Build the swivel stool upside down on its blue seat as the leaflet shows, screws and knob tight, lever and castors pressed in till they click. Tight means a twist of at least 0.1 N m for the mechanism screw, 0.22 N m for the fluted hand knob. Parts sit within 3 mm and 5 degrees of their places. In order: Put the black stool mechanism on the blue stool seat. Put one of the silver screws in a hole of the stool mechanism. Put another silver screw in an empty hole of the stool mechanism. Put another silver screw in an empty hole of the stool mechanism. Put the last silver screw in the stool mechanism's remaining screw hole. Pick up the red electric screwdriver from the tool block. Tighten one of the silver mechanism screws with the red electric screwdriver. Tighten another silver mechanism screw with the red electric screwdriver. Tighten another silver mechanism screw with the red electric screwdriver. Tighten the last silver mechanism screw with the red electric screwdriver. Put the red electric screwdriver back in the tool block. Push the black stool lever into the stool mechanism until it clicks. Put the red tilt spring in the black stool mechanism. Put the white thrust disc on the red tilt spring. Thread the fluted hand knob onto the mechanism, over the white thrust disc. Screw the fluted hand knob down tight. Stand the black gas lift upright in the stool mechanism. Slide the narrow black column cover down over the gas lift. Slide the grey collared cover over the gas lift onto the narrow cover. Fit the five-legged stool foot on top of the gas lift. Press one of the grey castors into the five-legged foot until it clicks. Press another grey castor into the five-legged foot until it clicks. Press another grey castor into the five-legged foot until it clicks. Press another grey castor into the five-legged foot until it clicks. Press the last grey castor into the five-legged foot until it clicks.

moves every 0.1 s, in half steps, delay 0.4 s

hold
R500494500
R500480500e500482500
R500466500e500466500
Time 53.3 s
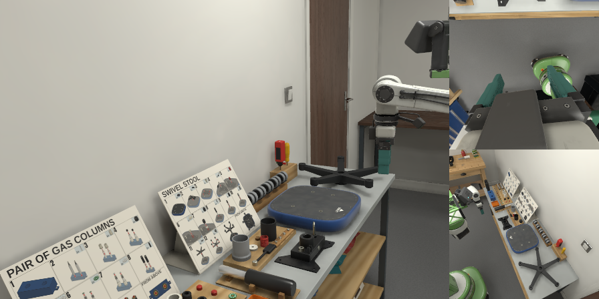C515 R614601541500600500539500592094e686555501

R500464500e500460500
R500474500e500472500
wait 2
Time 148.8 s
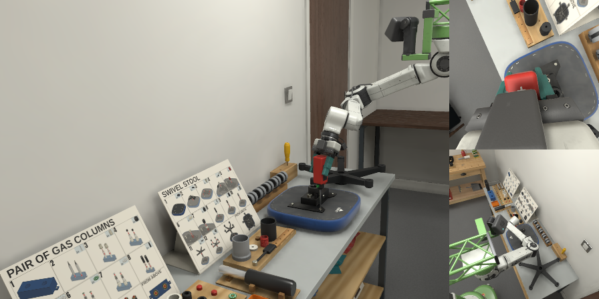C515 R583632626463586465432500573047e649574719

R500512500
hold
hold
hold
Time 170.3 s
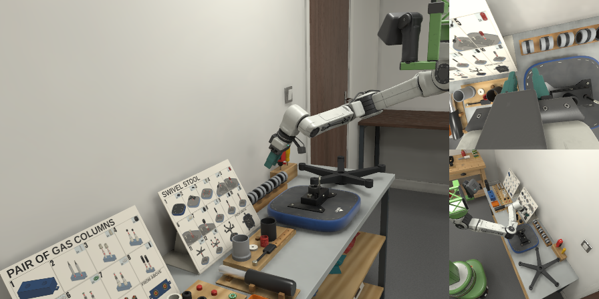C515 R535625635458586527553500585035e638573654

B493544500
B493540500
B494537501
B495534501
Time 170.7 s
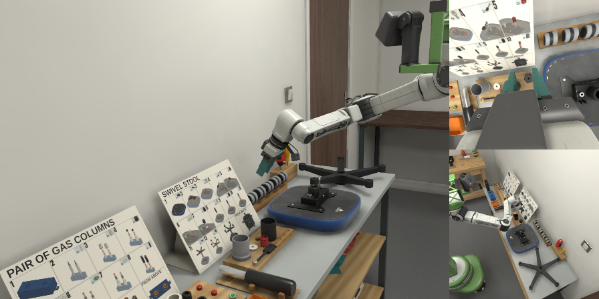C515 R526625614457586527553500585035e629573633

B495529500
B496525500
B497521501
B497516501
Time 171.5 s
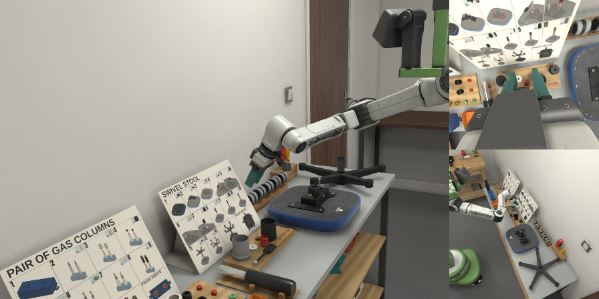C515 R516625589457586527553500585035e619573608

hold
hold
hold
hold
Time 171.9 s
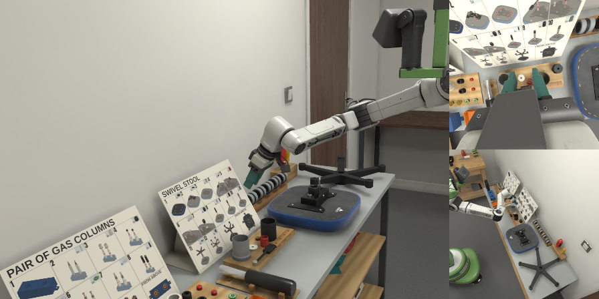C515 R515625587457586527553500585035e619573607

R500506500
R500520500e500520500
R500536500e500536500
R502544499e500544500
R500540500e500542500
R500532500e498536501
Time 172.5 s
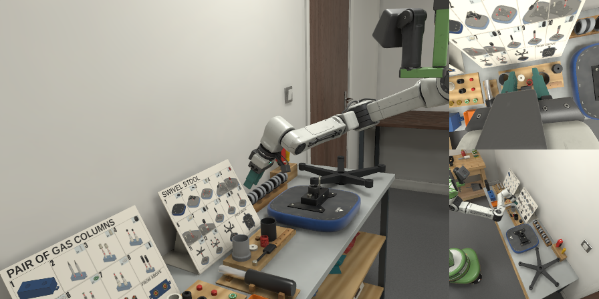C515 R515626588457586527553500585035e619574606

R500514500
hold
hold
hold
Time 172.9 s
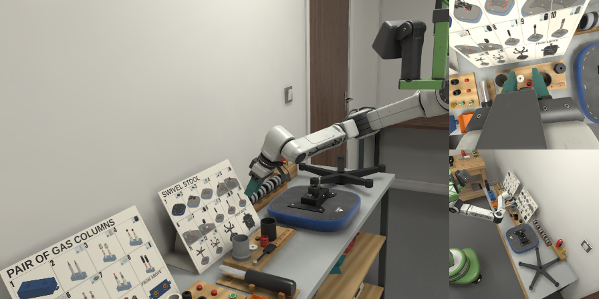C515 R515635588457586527553500585035e619583607

hold
hold
hold
R500504497500496497500
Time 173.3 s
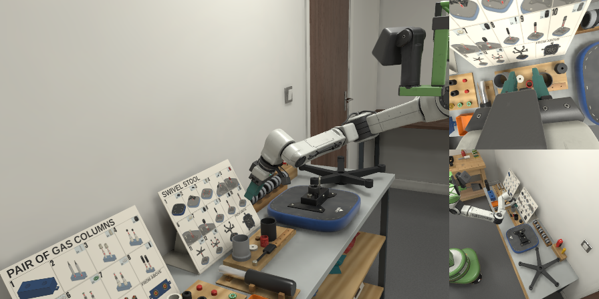C515 R515636588457586527553500585035e619584607

R499510490502488493500
R498516483505482488500e484498490
R498522476507474483500e480500486
R497528469507466481500e476498484
R496532464507460478500e472494482
R497534460508454475500e466494479
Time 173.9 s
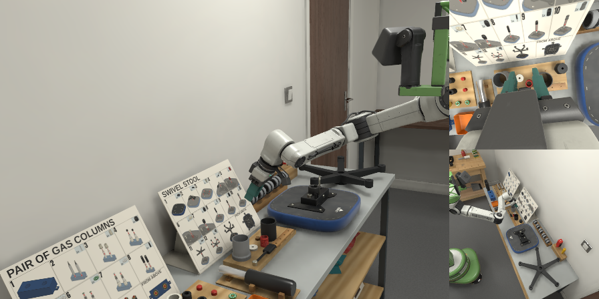C515 R515637586459588525548497588035e617583606

R498536454508448472500e465492475
R499536450508444472500e462492472
R502536448506440474500e465492472
R504534446503440473500e467492471
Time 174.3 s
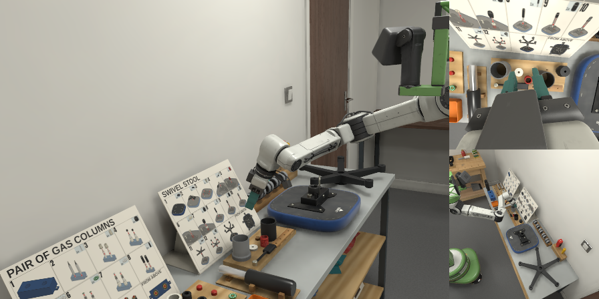C515 R514643579467592520523487596035e611582602

R504530446500440476500
R504528446499440477500
R504526449497444479500
R504520452497448481500
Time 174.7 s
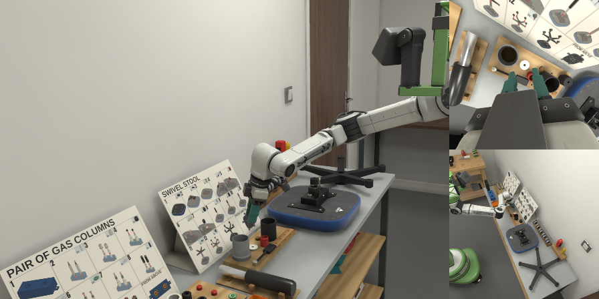C515 R514651569478597513478482596035e603581596

R505516456495452485500
R506514461495458488500e476490476
R504512465497464490500
R503506473496472493500
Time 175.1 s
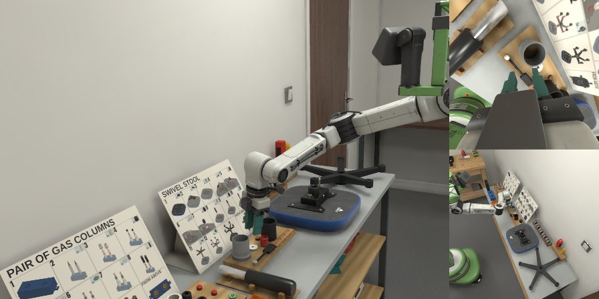C515 R515657558491599506439490578035e596580589

R503504482496482495500
R502502490497490497500
hold
hold
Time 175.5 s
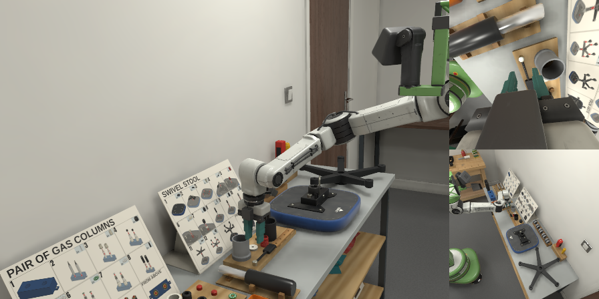C515 R516660549499600501417498555035e592578584

hold
hold
hold
R499500498
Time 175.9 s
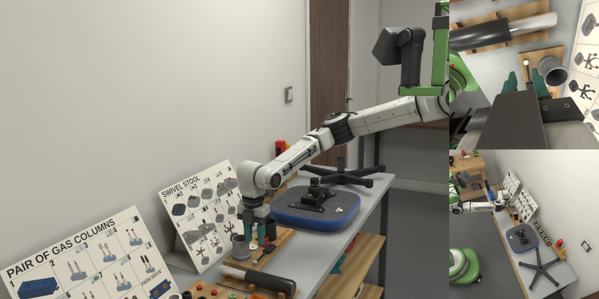C515 R516661548500600500414500552035e591579583

hold
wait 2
R498532507500500500496
R496564511500502500500e497528479
R498574507e498532473
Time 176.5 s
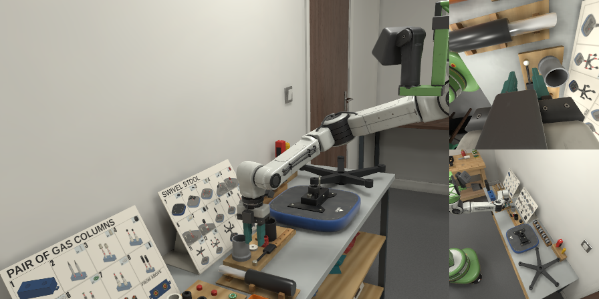C515 R516661548500600500414500552035e591579583

R498560504e499528474
R501544502501500502500
R500530500
R500524500
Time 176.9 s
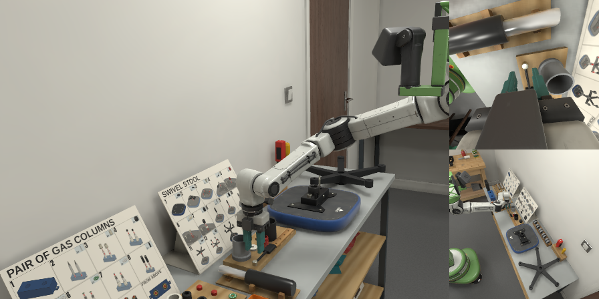C515 R515671549501600500415501552035e591583579

R500522500
R502514499
R500504500
hold
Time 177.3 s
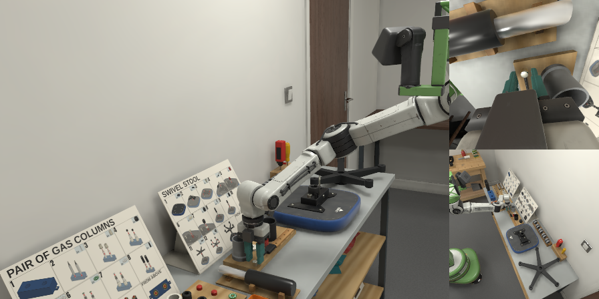C515 R515679550500600500415500552031e590587575

R500498500500500500470
hold
hold
hold
hold
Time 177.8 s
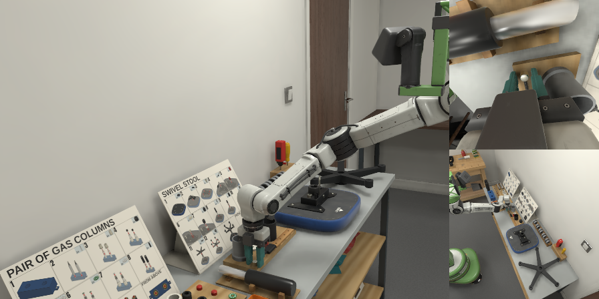C515 R515681550500600500415500552031e591589574

hold
hold
hold
hold
hold
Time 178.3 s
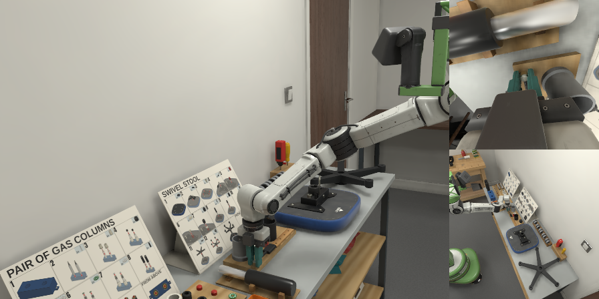C515 R515681550500600500415500552017e591589574

R500476500
R500450500
R500418500e500456537
R503400500e500444543
R505388509500504500500e506444547
R512394516499510498500e511448546
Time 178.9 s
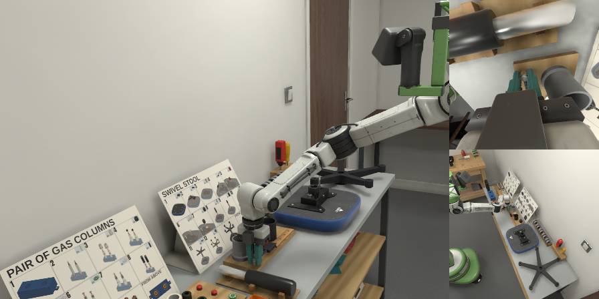C515 R515676550500600500415500552017e591586577

R526418536499522498500e524460553
R540448555499532498500e538476560
R547474567499538498500e551490562
R547488570500538497500
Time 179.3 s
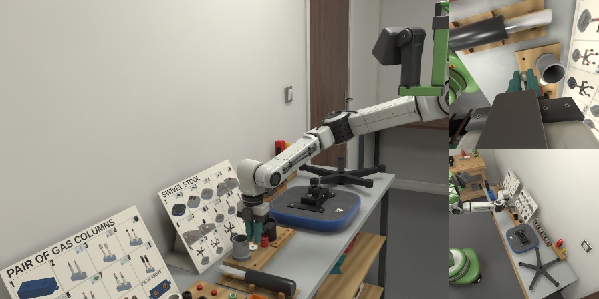C515 R516654551499600500417499555017e592575587

R547494570502538499500
R549496569500540500500
R549498569500540500500
R546496569500540500500e555500540
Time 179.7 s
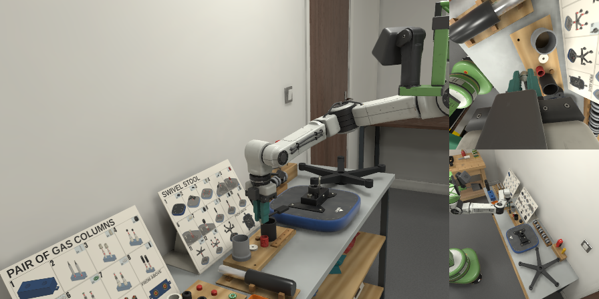C515 R525647564500600500433500574017e602572599

R546496569500538500500e557496538
R547496567500538500500e556500534
R547498567500540497500e557504530
R547496567500540497500e558502527
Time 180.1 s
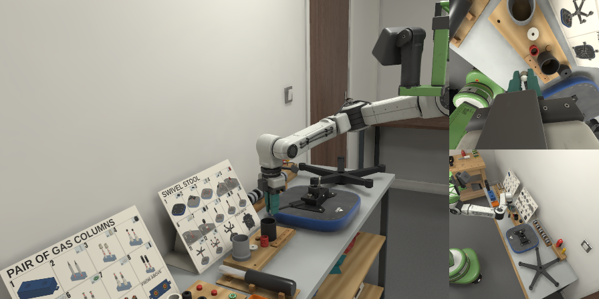C515 R535646579499600500458500591017e615573609

R549496569500538500500e559502526
R547496570500538500500e561498524
R547496570500540500500
R546494569502540499500
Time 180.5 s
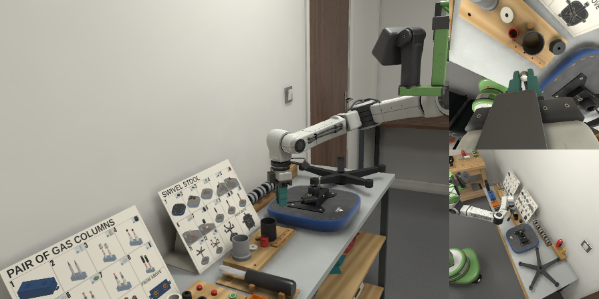C515 R547646595500600500489500599017e627574615

R547494567502538499500
R546496569500538500500
R549496572500538500500e550496512
R548498574500538500500
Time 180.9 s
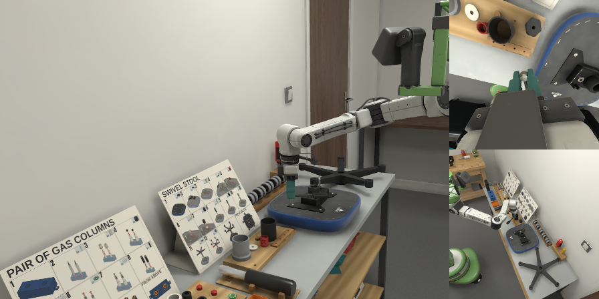C515 R557645609500600500518500598017e640574620

R551502583500534500500
R553508592499528498500
R552514597502518499500e535498504
R546520593e524496503
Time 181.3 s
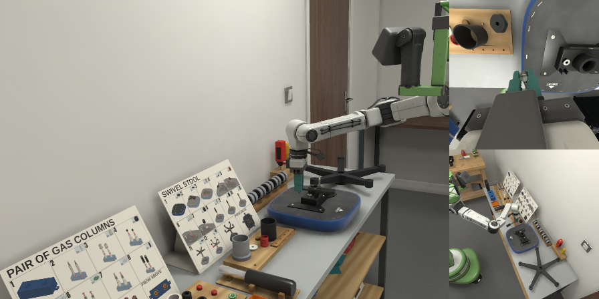C515 R566644623500600500541500591017e651574622

R527514559
R510504521500500500500
hold
hold
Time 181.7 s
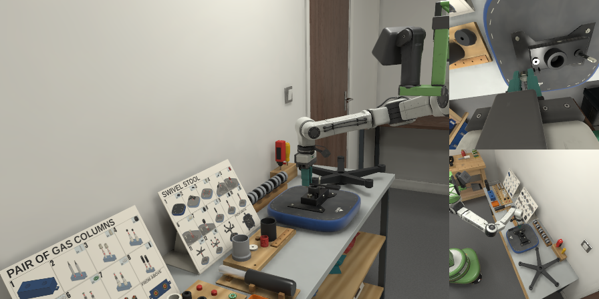C515 R576647642500600500554500584017e659574623

R500500500
R500508500
R502522499
R502534496
R505536496
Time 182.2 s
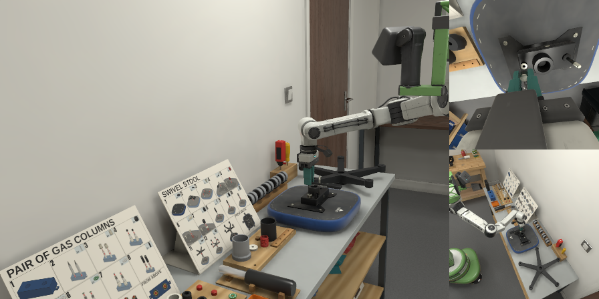C515 R578648645500600500554500584017e659575623

R503530497
R502518499
R502512499
R500508500
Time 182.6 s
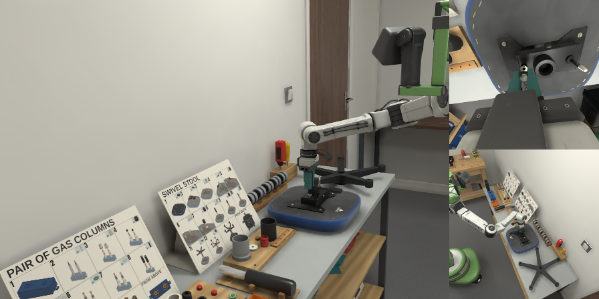C515 R578654645500600500553500585017e659578622

R500506500
hold
hold
hold
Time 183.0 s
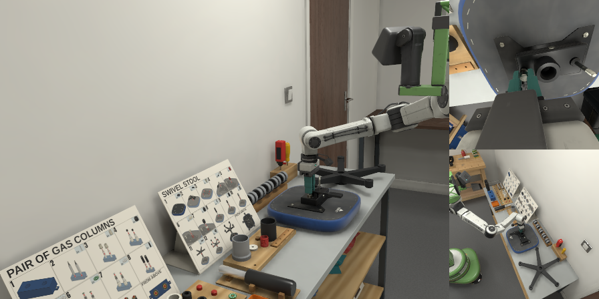C515 R578658645500600500554500584017e659580621

R500502500
R500508500
R500510500
R500510500
R500512500
R500516500
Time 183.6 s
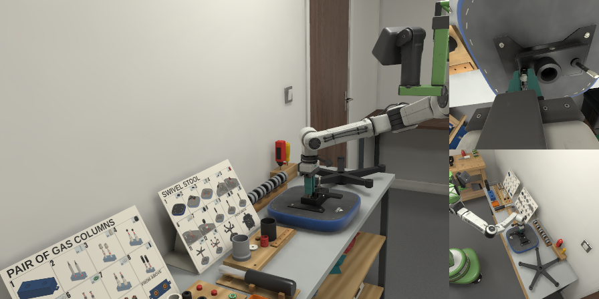C515 R578659645500600500554500584017e658581621

R500520500e496506498
R500522500e496506498
R500520500e496506498
hold
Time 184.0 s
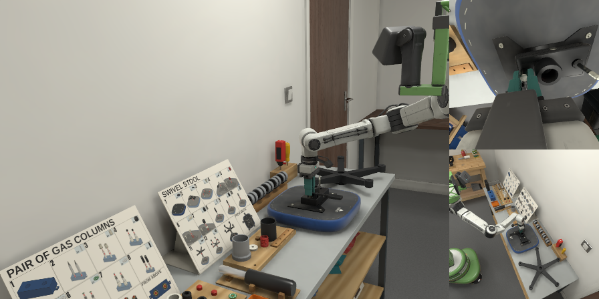C515 R578659645500600500554500584017e658581620

R500512500
R500504500
R501496502
R501488502
hold
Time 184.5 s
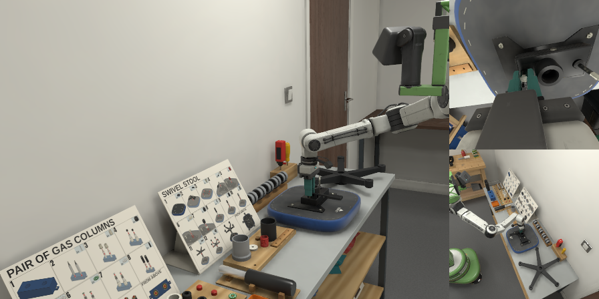C515 R578660645500600500553500584017e658581621

hold
hold
R500490500
R500494500500500500510
